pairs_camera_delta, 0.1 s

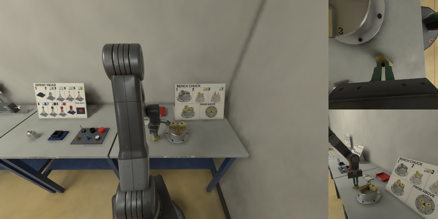R -59 183 805, 1 79 62, -19 61 -77, 9. Base. Camera 1543, 0 -78 -62

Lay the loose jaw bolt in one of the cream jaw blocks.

position x=+0 y=+0 z=+0 grip=+15
